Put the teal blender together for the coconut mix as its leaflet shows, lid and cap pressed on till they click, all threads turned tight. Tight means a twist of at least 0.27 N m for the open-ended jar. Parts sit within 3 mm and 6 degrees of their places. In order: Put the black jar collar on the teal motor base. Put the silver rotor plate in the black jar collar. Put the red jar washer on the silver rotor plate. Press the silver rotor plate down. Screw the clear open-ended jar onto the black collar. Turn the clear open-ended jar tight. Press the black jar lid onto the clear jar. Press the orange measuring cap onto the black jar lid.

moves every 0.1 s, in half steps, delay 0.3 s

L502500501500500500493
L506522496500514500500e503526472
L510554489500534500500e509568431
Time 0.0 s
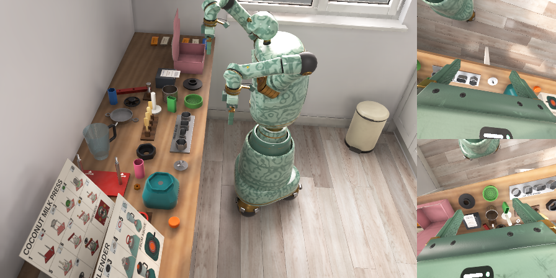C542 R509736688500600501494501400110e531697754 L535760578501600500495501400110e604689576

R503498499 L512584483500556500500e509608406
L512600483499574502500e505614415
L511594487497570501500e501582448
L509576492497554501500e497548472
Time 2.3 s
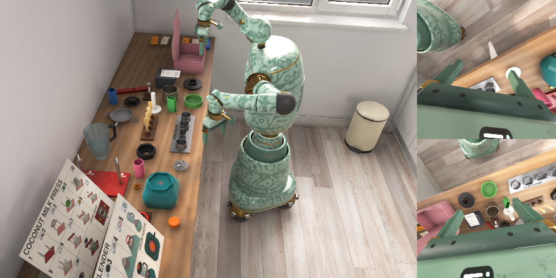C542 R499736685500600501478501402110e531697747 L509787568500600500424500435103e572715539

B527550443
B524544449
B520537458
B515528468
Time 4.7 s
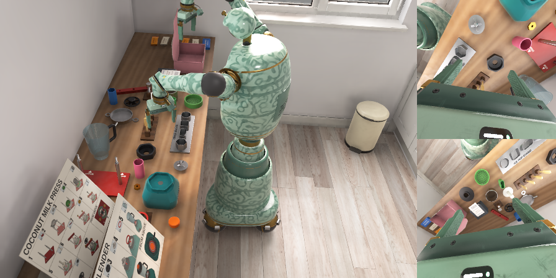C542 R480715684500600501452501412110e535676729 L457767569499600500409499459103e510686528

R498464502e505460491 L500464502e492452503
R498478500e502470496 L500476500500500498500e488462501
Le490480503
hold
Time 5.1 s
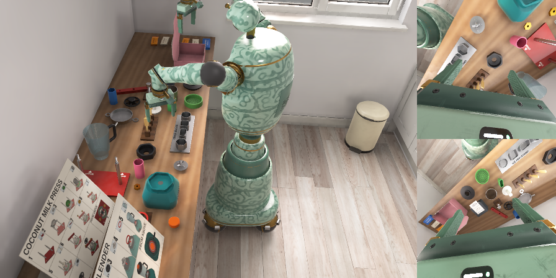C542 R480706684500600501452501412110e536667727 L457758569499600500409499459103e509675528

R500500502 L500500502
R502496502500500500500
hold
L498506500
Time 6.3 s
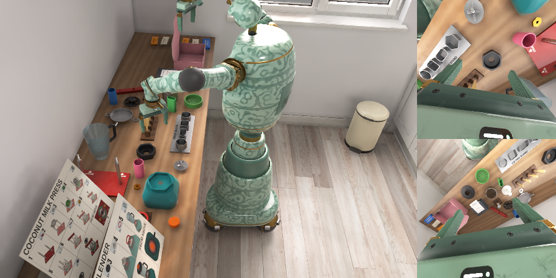C542 R479705685500600501452501412110e537664726 L447779573501600500415501447103e491682529

L478552505500488502500e475546511
L479552507500490502500e461502531
R500500500 L477554511500492502500e451484546
L479554511500492502500e452486550
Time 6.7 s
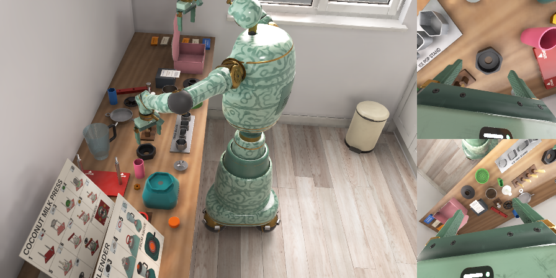C542 R479704684500600501452501412110e537664727 L439797576501600500423500436103e480706527

L487536508
L497514504502498502500
hold
hold
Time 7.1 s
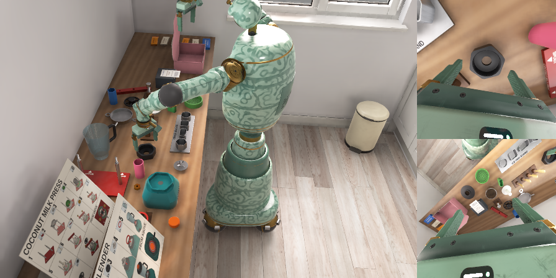C542 R479705685500600501452501412110e536664726 L435809577500600499427500431103e471705536

hold
hold
hold
L498512500
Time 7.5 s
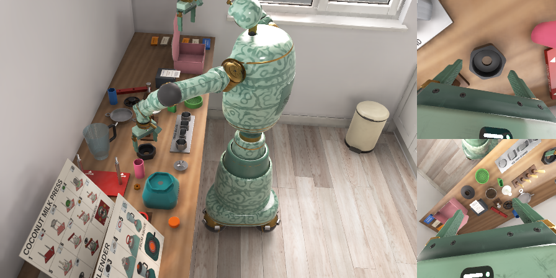C542 R479704684500600501452501412110e536664726 L435810578500600500428500431103e469705538

L496526500
L496534500
L498534500
L500528500
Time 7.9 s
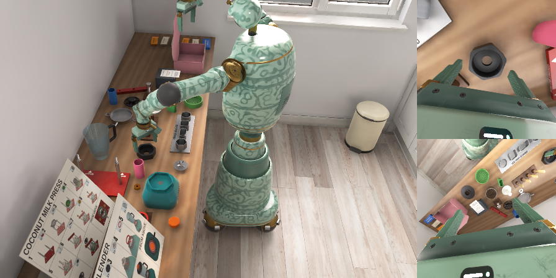C542 R479704684500600501452501412110e536664726 L435811578500600500428500431103e469706538

L500520500
L500510500
hold
hold
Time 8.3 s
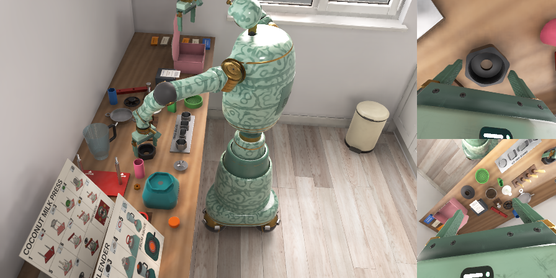C542 R479705684500600501452501412110e536664726 L434818578500600500428500431103e465708543

L502498500
L502498500500498500460
L502500500500498500460
L500500500500500500460
L500500500500500500490
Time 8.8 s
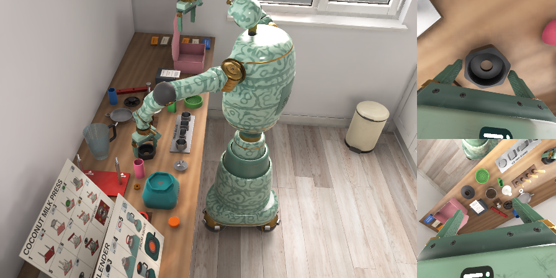C542 R479704684500600501452501412110e536664726 L434819578500600500428500431101e464708543

L500496500500500500490
L500484500500500500490
L502466498
L505430491500502500500
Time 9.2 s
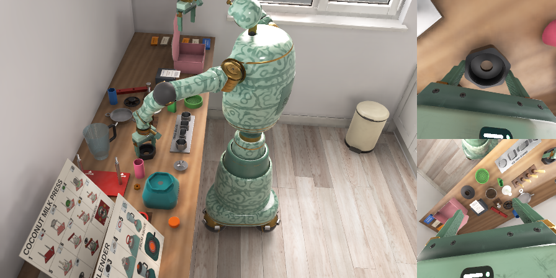C542 R479705684500600501452501412110e536664726 L434819578500600500428500430085e464708543

L507402487500504500500
L510410483500506500500e563510436
L512432480498506498500e556524447
L512446482498504498500e537494471
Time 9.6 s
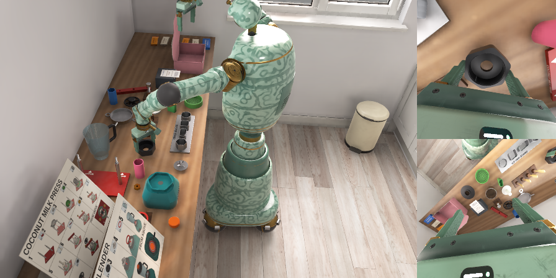C542 R479705684500600501452501412110e536664726 L434806576499600501427500432085e472705535

L512448484500504500500e521452493
L515432474500506500500e525414503
L524408451498510500500
L534392431498512500500
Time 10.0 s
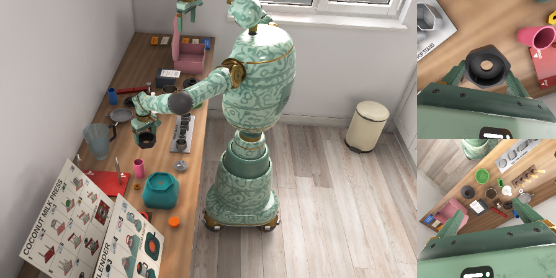C542 R479705684500600501452501412110e536664726 L436795573499600501425500434085e480707527

L539390423498512498500
L541396419498512498500
L542402412498512498500
L547414404498512498500
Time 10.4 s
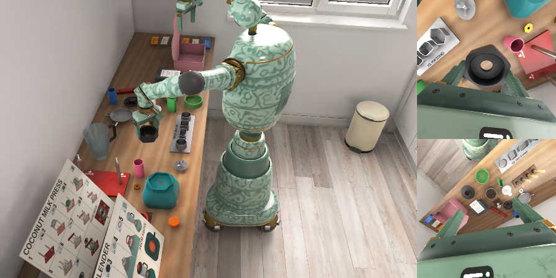C542 R479704684500600501452501412110e536664726 L442775562499600500421499439085e490685527

L552436393498512498500
L550482397498510498500
L542546412498510498500
L529596436498510500500
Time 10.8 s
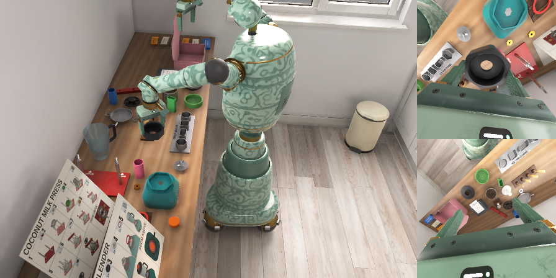C542 R479705684500600501452501412110e536664726 L451757544499600500416500446085e512672526

L516618462498510500500
L508612481498508500500
L505588491498506500500
L503558496498504500500
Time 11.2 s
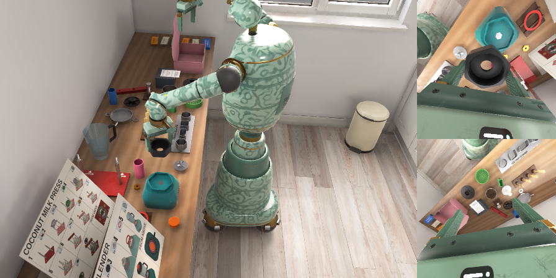C542 R479705684500600501452501412110e536664726 L459769528499600501412500453085e522677522

L502532498
L502514498
L502504500
hold
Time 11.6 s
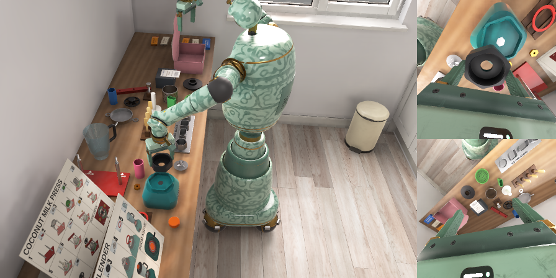C542 R479704684500600501452501412110e536664726 L460786526500600500410500456085e516685518

hold
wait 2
L500502480
L499506460
L498510446
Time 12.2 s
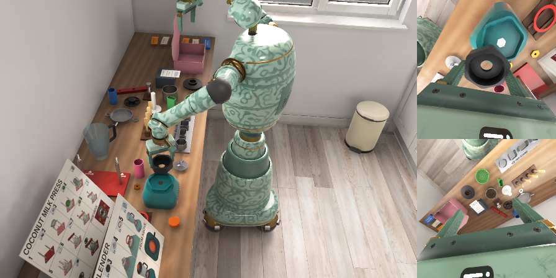C542 R479704684500600501452501412110e536664726 L460787526500600500410500456085e515686518

L497514444
L500516454
L500516468
L500512484
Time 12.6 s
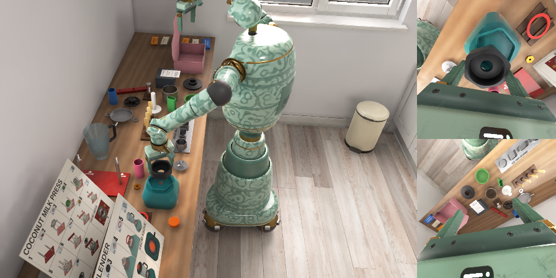C542 R479704684500600501452501412110e536664726 L459789516500600500410500456085e515688517

L499506494
L500504498
L502502500
hold
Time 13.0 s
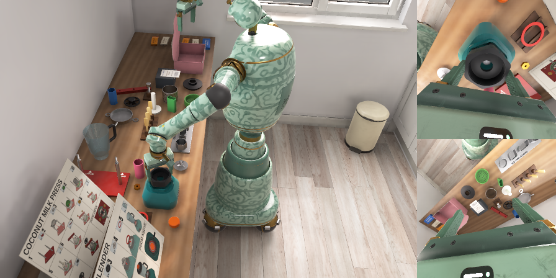C542 R479704684500600501452501412110e536664726 L459792512500600500410500456085e514691516

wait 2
L500500500
hold
L500504500
L502506502
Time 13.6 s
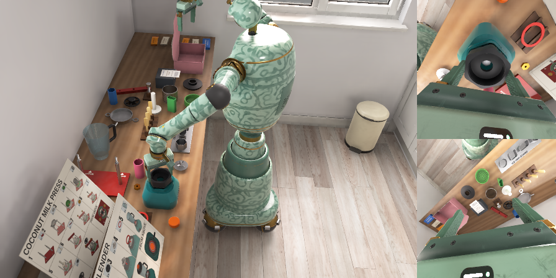C542 R479704684500600501452501412110e536664726 L459793512500600500410500456085e514691516

L502508502
L500508500
L500510500
L500510500
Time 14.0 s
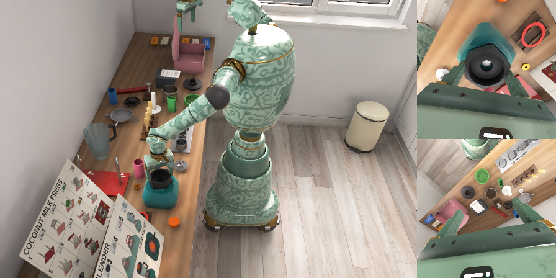C542 R479704684500600501452501412110e536664726 L459794512500600500410500456085e514691516

L502508500
L502508500
hold
hold
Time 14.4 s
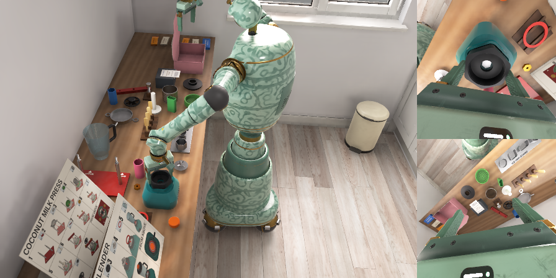C542 R479704684500600501452501412110e536664726 L459796512500600500410500456085e512693516

hold
L500498500500500500500
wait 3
L502500500500500500515
hold
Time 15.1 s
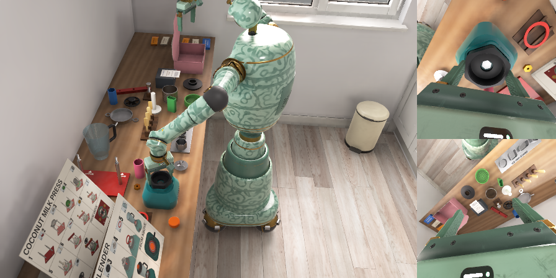C542 R479705684500600501452501412110e536664726 L459797512500600500410500456085e512693516

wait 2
L500498500
L500484502
L500466502
L514456531
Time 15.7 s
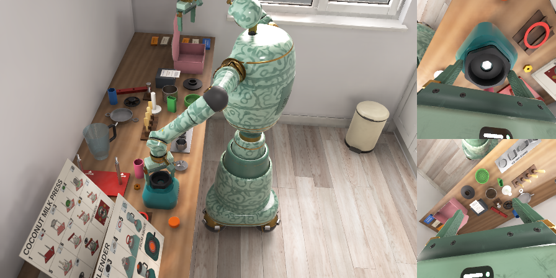C542 R479704684500600501452501412110e536664726 L459797512500600500410500456100e512693516

L531460571
L545476603498502500500
L550494619e504464516
L553512623e489484509
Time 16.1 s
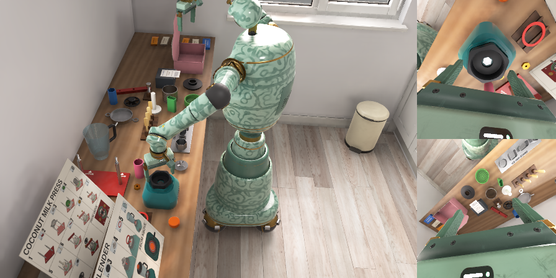C542 R479704684500600501452501412110e536664726 L460792514500600500410500456100e515689517

L553528621e472504503
L549550609e453532496
L539570592e440564489
L528576563
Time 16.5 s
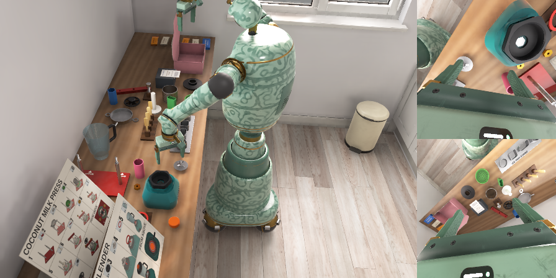C542 R479704685500600501452501412110e536664726 L470789537499600499410499457100e516682520

L514568531502500500500
L505544511
L502518502
L502504500
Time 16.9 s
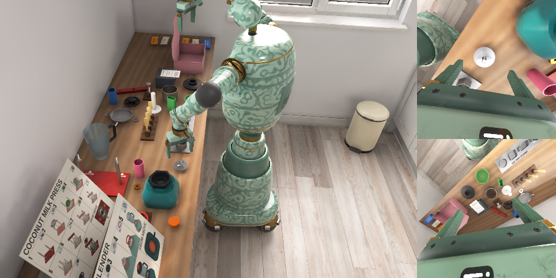C542 R479705684500600501452501412110e536664726 L478802557500600499410499457100e505693518

hold
hold
L500510498500500500460
L498522496500500500460
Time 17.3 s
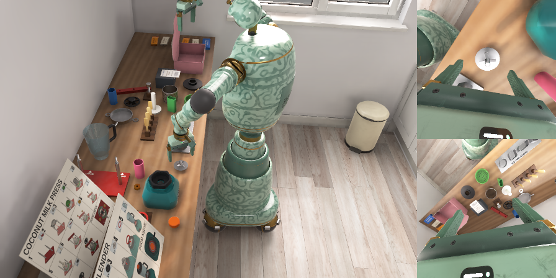C542 R479704684500600501452501412110e536664726 L479808558500600500410500457100e501698518

L498530496500500500460
L500532500500500500465
L500526500
L500518500
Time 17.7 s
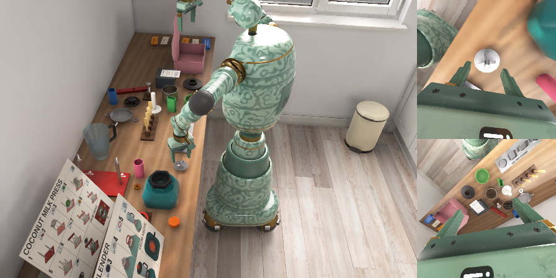C542 R479704684500600501452501412110e536664726 L478811557500600500410500457060e500699518

L500510500
hold
hold
hold
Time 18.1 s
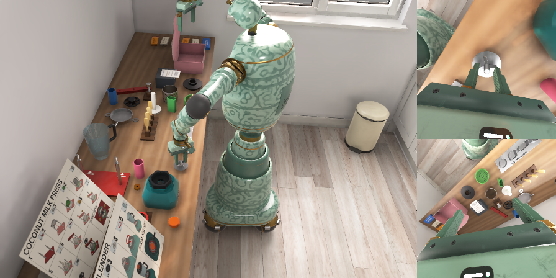C542 R479704684500600501452501412110e536664726 L478817557500600499410500457032e497704518

hold
L500498500500500500468
hold
hold
L502500500
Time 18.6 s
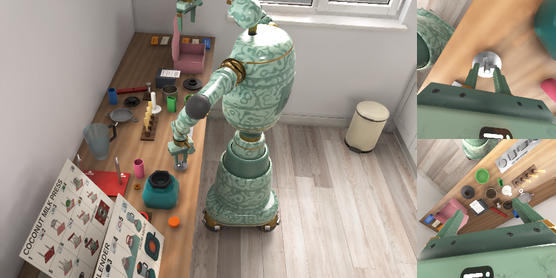C542 R479704684500600501452501412110e536664726 L478817557500600499410500457027e497704518

L502494500
L502482500
L498452498
L495414495e546434499
L492386483500502500500e567410504
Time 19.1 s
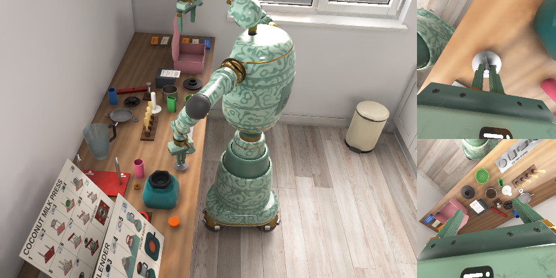C542 R479705684500600501452501412110e536664726 L478816557500600500410500457013e497703518

L484374468e578398515
L469386443500502500500e575410521
L454412415e560444517
L443442394500502500500e539482503
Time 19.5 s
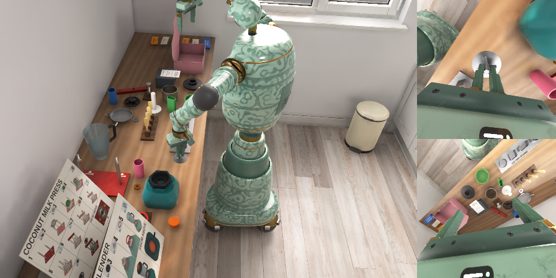C542 R479704684500600501452501412110e536664726 L477801556500600499409499458013e506691518

L440470386e515512492
L448488400500502500500
L461494428
L477496456
